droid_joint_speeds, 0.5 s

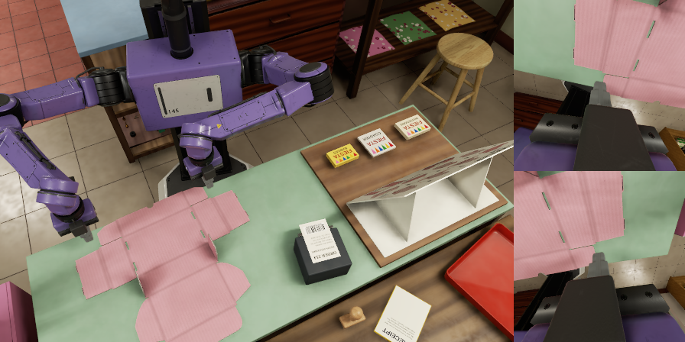R joints 124 63 62 102 -42 -109 54, 500 -329 76, 3 -4 -100, 29 -96 4, 0. L joints 119 22 76 108 -35 -99 127, 397 13 78, -1 4 -100, 29 -96 -4, 0. Torso joints 566. Base. Camera 1047 30 1031, -57 11 -82, 20 98 -1

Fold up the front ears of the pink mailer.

[0.02, 0.05, -0.01, 0.05, 0.00, -0.03, 0.02, 1.00, 0.02, 0.00, 0.00, 0.05, 0.01, 0.00, 0.04, 1.00, -0.001, 0.000, 0.000, 0.000]
